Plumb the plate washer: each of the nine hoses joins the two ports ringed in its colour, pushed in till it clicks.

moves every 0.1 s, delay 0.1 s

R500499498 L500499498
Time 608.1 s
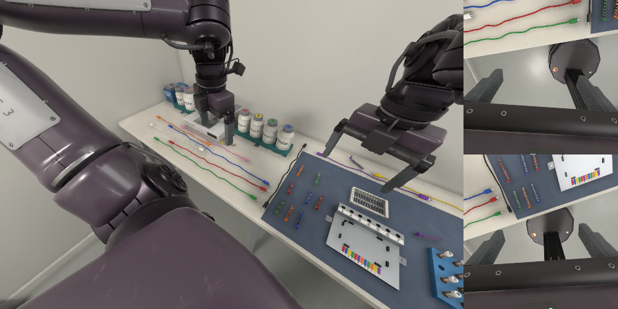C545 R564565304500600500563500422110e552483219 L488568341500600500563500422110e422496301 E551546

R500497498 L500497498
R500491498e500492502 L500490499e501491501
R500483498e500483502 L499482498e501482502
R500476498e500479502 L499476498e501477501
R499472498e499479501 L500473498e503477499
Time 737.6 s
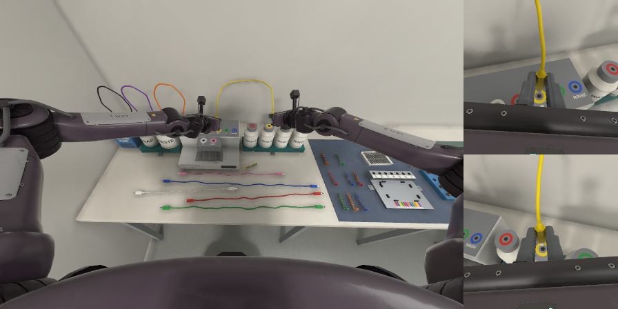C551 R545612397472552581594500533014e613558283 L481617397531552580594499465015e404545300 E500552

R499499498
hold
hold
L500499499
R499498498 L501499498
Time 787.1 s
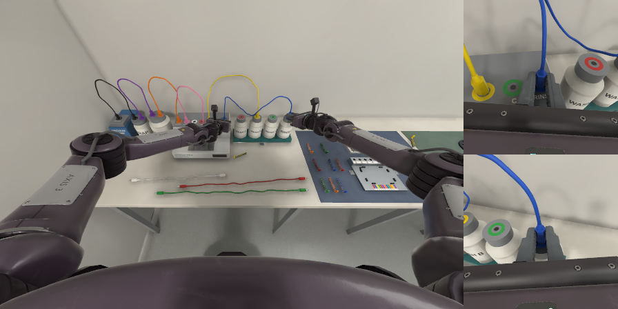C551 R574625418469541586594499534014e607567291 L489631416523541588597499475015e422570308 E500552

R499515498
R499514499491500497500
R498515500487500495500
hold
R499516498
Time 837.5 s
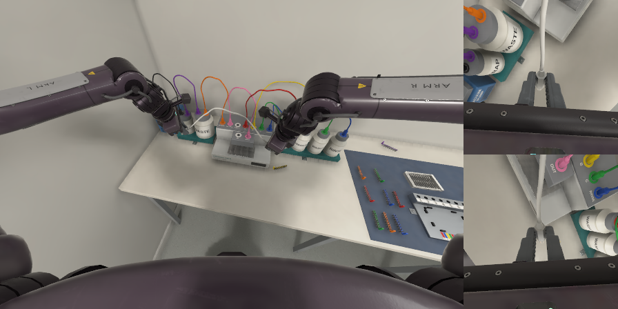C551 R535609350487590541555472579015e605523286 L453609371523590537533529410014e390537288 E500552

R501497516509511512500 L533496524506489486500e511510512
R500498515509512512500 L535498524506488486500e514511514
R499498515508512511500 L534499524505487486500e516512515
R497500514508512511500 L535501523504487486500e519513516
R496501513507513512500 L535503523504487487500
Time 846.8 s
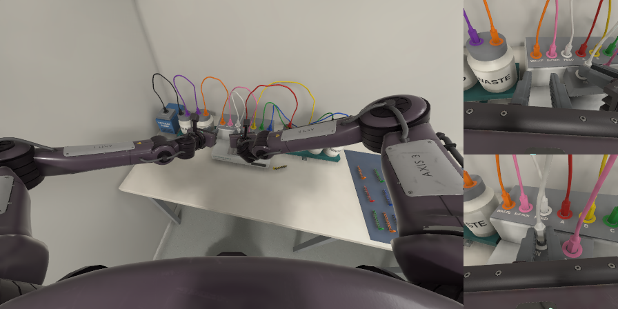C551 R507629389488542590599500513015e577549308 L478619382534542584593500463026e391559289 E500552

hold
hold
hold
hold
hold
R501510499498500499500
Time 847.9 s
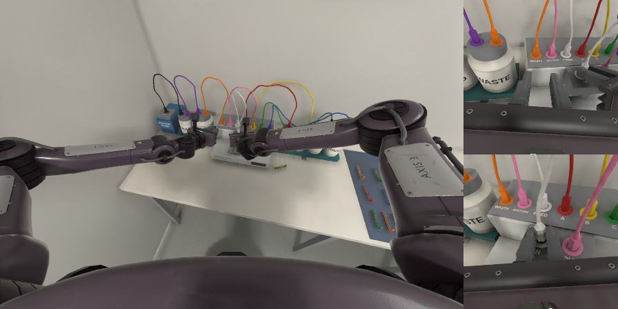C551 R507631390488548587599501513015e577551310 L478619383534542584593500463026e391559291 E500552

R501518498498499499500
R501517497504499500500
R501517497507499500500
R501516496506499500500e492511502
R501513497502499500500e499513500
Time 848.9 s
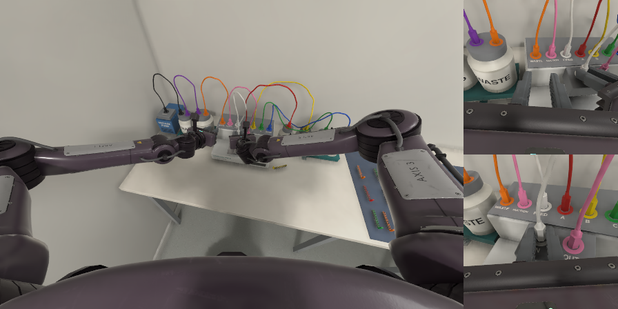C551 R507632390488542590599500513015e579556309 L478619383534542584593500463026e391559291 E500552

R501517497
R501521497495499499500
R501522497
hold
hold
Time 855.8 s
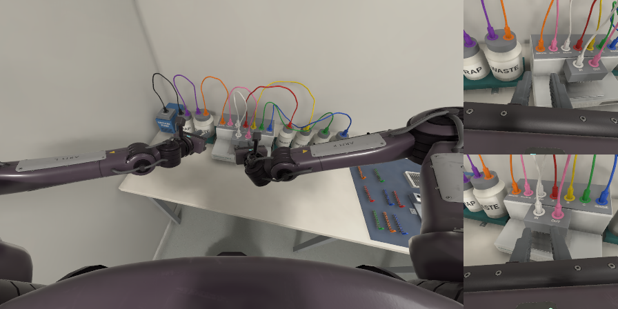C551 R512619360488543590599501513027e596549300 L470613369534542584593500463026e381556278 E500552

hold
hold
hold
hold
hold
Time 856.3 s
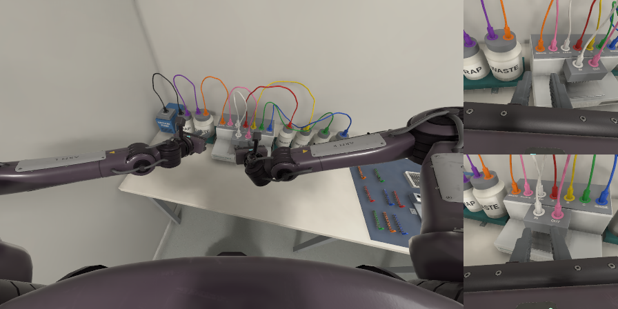C551 R512619360488543590599501513027e596549300 L471612369534542584593500463026e381556277 E500552

hold
hold
hold
hold
hold
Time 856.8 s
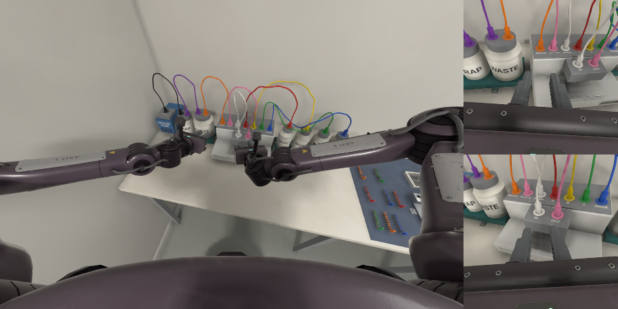C551 R512619360488543590599501513027e596549300 L471612369534542584593500463026e381556277 E500552

done
